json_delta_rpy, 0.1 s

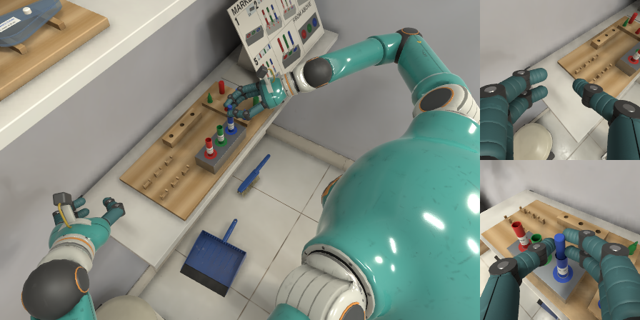R 514 -41 138, 58 71 -41, 77 -64 -1, 8, tips 0 -13 146, 12 11 147, -12 13 147. L 474 372 223, 70 -43 -57, -54 -84 -2, 29, tips 0 24 145, 12 -23 146, -12 -22 146. Base. Camera 64 391 790, 40 -41 -82, -73 -69 -2

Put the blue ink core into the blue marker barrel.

{"right": {"grip": 0.09, "thumb": {"thumb_x": 0.0, "thumb_y": -1.4, "thumb_z": -0.2}, "index": {"index_x": 0.0, "index_y": 1.4, "index_z": -0.3}, "middle": {"middle_x": 0.0, "middle_y": 1.8, "middle_z": -0.3}}}
